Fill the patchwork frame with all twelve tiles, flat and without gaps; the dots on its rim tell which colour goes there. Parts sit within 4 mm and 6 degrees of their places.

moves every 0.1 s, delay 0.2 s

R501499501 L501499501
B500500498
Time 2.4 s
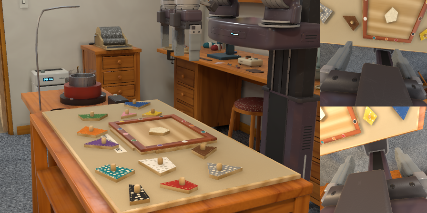C514 R511545634500600500464500593094e537431665 L521542561500600500465500594094e560433585

B499502492
B497504484
B495505475
B494506467
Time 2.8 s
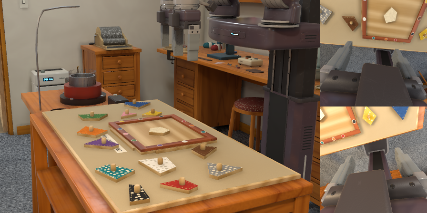C514 R511545635500600500466500594094e538431666 L519542562500600500467500595094e559433585

B493508460
B492510453
B491512446
B490513440
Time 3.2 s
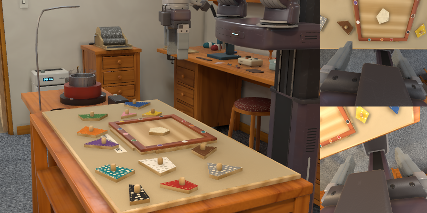C514 R513544644500600500478500598094e544430670 L513542570500600500479500598094e555433588

B489514435
B488515430
B487516426
B487517423
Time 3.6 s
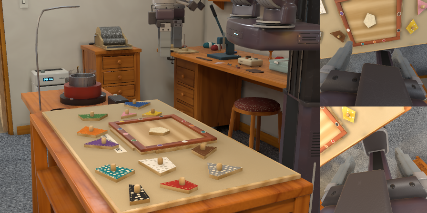C514 R518545656500600500497500600094e553430676 L503542583500600500498500600094e548433593

B487517421
B487517419
B486518418
B486518418
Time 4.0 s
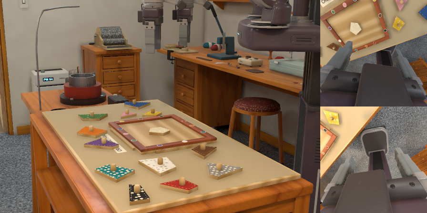C514 R529544671500600500525500597094e566431680 L495542605500600500526500597094e542433601

B487517419
B487517421
B487517424
B488516427
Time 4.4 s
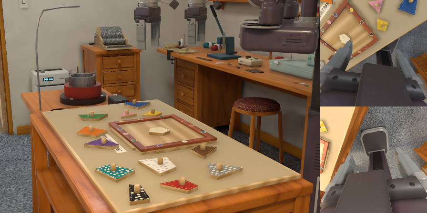C514 R540544680500600500545500589094e581431681 L493542623500600500546500589094e537433611

B489514431
B489513436
B490512442
B491511448
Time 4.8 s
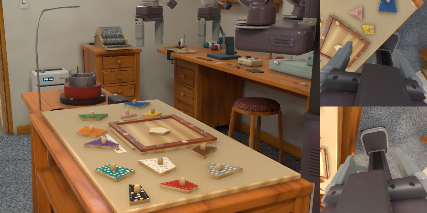C514 R554545687500600500565500576094e593431680 L495542643500600500565500576094e535433620

B492510454
B493509461
B495507469
B496505477
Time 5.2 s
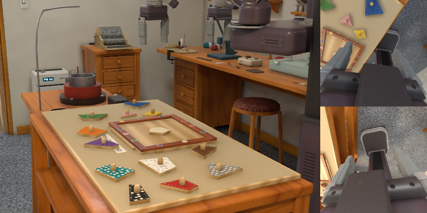C514 R562544689500600500573500568094e600431677 L498542653500600500574500567094e535433626

B497503485
hold
hold
hold
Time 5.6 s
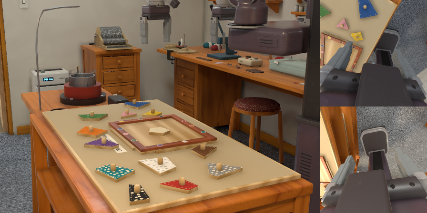C514 R565544690500600500577500564094e603431675 L499542657500600500577500563094e535433628

hold
hold
L499508500500500500460
L497520500500500500460
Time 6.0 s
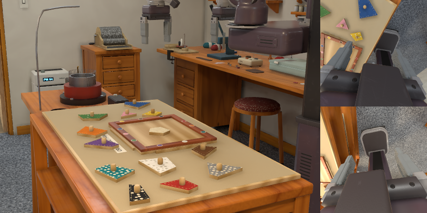C514 R565545690500600500577500564094e603431675 L499542657500600500577500564094e535433628

L494534501500500500460
L491544502500500500474
L490551502
L490555501
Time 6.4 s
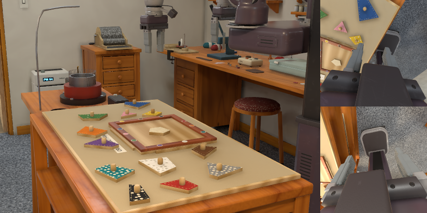C514 R565545690500600500577500564094e603431675 L495559657501600500577499564028e527442633

L490556501
L488553502501500502500
L480541504
L473529505
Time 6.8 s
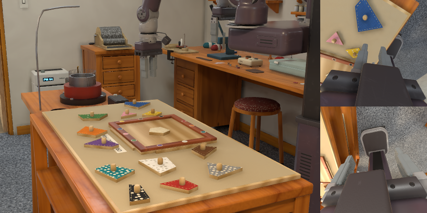C514 R565544690500600500577500564094e603430675 L490581658501600500577500564028e515461639

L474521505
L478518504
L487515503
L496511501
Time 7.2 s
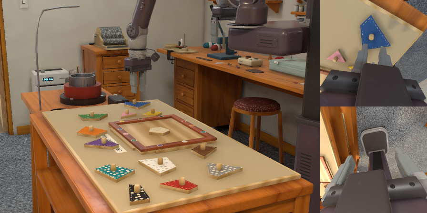C514 R565544690500600500577500564094e603430675 L479592660501600500577500564028e508474640

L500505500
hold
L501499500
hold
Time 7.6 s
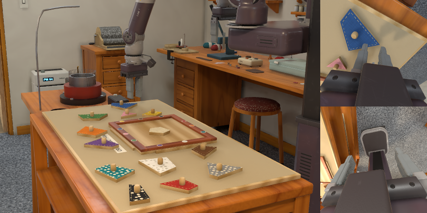C514 R565544690500600500577500564094e603430675 L478596660500600500577500564028e507478640

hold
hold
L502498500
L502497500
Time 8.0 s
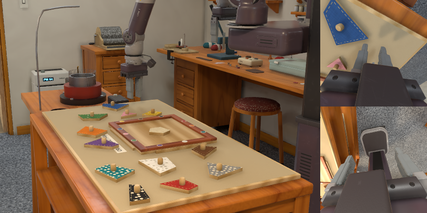C514 R565544690500600500577500564094e603430675 L478596660500600500577500564028e507478640

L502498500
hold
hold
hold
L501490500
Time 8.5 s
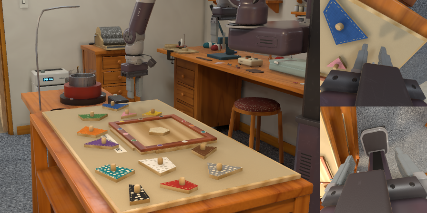C514 R565544690500600500577500564094e603430675 L478595661500600500577500564028e508478640

L499482499
L486481495
L471485490
L463494487
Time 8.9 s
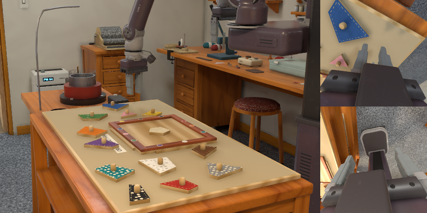C514 R565544690500600500577500564094e603430675 L475590660500600500577500564028e508474639

L463502487499501500500
L472510490
L482515494
L491514497
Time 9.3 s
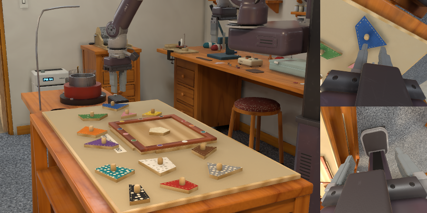C514 R565544690500600500577500564094e603430675 L460590655501600500578500563028e502481634

L498510499
L501505500
hold
hold
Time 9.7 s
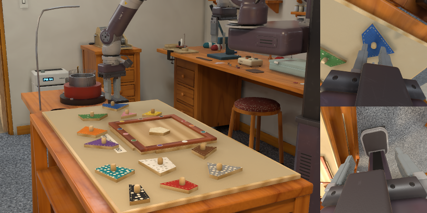C514 R565544690500600500577500564094e603430675 L458596654500600499578500563028e500487633

hold
L501507500
L500514500
L500512500
L501506500
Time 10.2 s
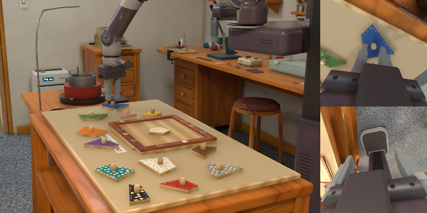C514 R565544690500600500577500564094e603430675 L458598654500600499578500563028e500490633

L502502500
hold
hold
L501498500501500500472
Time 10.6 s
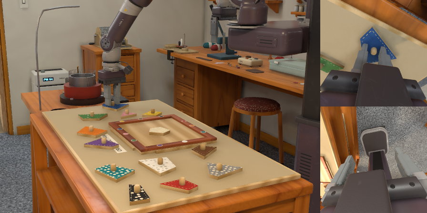C514 R565544690500600500577500564094e603430675 L458601654500600499578500563028e500492633

hold
hold
hold
L501494500
